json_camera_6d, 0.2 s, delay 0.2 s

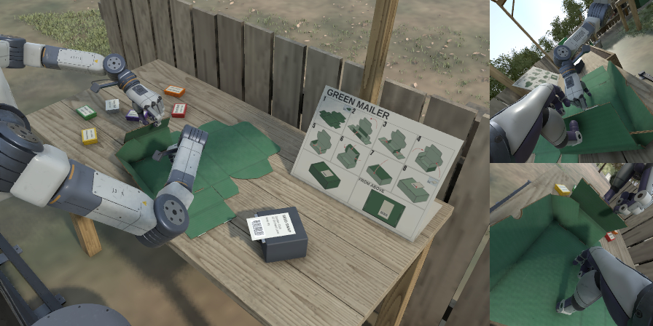R -208 31 1435, 2 76 65, -53 -55 65, 59, tips 13 -6 123, 12 93 124, 6 44 73, -10 41 65, -21 39 59. L -291 -113 1430, 26 86 43, -72 -13 69, 18, tips 17 -23 106, 17 -70 107, 6 -43 75, -10 -40 66, -21 -39 59. Base. Camera 956, -1 -77 -64
{"right": {"position": [-0.208, 0.031, 1.435], "rotation": [-0.849, 0.356, -0.390, -0.528, -0.549, 0.648], "gripper": 0.059, "thumb": [0.013, -0.006, 0.123], "index": [0.012, 0.093, 0.124], "middle": [0.006, 0.044, 0.073], "ring": [-0.010, 0.041, 0.065], "little": [-0.021, 0.039, 0.059]}, "left": {"position": [-0.291, -0.113, 1.430], "rotation": [-0.648, 0.491, -0.582, -0.715, -0.129, 0.687], "gripper": 0.018, "thumb": [0.017, -0.023, 0.106], "index": [0.017, -0.070, 0.107], "middle": [0.006, -0.043, 0.075], "ring": [-0.010, -0.040, 0.066], "little": [-0.021, -0.039, 0.059]}, "base": [0.000, 0.000, 0.000]}

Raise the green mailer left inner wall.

{"right": {"position": [-0.208, 0.057, 1.447], "rotation": [-0.846, 0.344, -0.407, -0.533, -0.540, 0.652], "gripper": 0.044, "thumb": [0.015, 0.000, 0.125], "index": [0.015, 0.093, 0.125], "middle": [0.006, 0.044, 0.072], "ring": [-0.010, 0.041, 0.064], "little": [-0.021, 0.039, 0.059]}, "left": {"position": [-0.330, -0.160, 1.477], "rotation": [-0.645, 0.490, -0.586, -0.719, -0.130, 0.683], "gripper": 0.018, "thumb": [0.017, -0.023, 0.106], "index": [0.017, -0.070, 0.107], "middle": [0.006, -0.043, 0.075], "ring": [-0.010, -0.040, 0.067], "little": [-0.021, -0.039, 0.059]}, "base": [0.000, 0.000, 0.000]}
